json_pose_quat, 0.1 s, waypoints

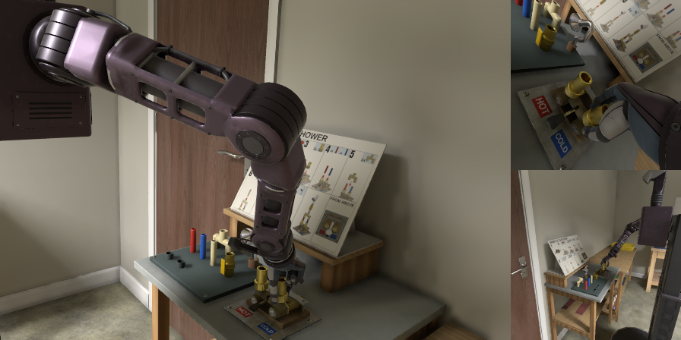R 436 -254 56, 0 -1 -100, 90 43 0, 31, tips 12 17 104, 20 61 105, 5 61 105, -8 34 55, -18 32 50. Base. Camera -124 -842 513, 61 76 -23, 79 -62 6
{"arm": {"position": [0.436, -0.254, 0.056], "rotation": [0.003, 0.535, 0.845, -0.002], "gripper": 0.031, "thumb": [0.012, 0.017, 0.104], "index": [0.020, 0.061, 0.105], "middle": [0.005, 0.061, 0.105], "ring": [-0.008, 0.034, 0.055], "little": [-0.018, 0.032, 0.050]}, "base": [0.000, 0.000, 0.000]}

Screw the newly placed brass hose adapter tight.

{"arm": {"position": [0.435, -0.253, 0.057], "gripper": 0.024, "thumb": [0.012, 0.021, 0.104], "index": [0.020, 0.057, 0.105], "middle": [0.005, 0.060, 0.105]}}
